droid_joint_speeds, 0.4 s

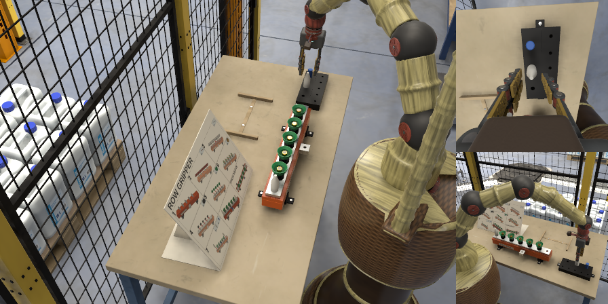R joints 35 38 28 66 0 47 35, 601 -402 936, 1 0 -100, -94 -33 -1, 42. Torso joints 303. Base. Camera -142 1054 2136, 44 -54 -72, -79 -61 -2

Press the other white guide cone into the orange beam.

[0.00, 0.15, 0.04, -0.06, 0.00, -0.13, 0.00, 0.68, 0.000, 0.000, 0.000, 0.000]
